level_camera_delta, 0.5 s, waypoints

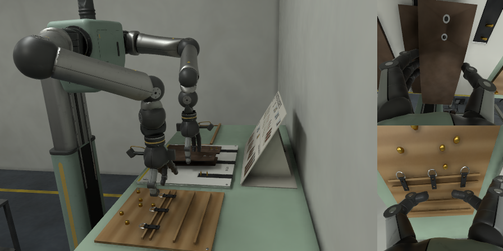R -115 434 822, 0 100 0, 22 0 97, 43, tips 0 -31 129, 23 101 131, 0 29 131, -23 102 129. L -18 451 1139, -1 100 1, -22 0 -98, 85, tips 0 54 145, 23 -47 147, 0 -48 147, -23 -50 147. Base. Camera 505, -2 28 96, 100 6 0

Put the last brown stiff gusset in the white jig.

R500500500500500500499t500500500i500502498m500500500r500500500 L479513414499500500485t500490500i500504500m500506500r500506500
